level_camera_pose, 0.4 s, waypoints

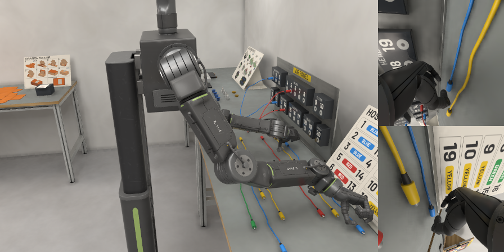R 484 664 779, 11 68 -73, 99 -7 8, 13, tips 14 21 91, 14 57 92, 6 37 63, -8 34 55, -17 33 50. L 430 665 1372, -4 68 74, -99 6 -11, 13, tips 14 -21 90, 14 -58 92, 6 -37 63, -8 -34 55, -18 -33 50. Base. Camera 687, -2 38 92, 100 5 0
R621666445511568427599493508013t500500500i500500500m500500500r500500500l500500500 L608666593496568574401506489013t500500500i500500500m500500500r500500500l500500500 B500500500

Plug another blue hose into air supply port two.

R621671445511568427599493508013i500501500 L608672593497568573401506490013t500501500
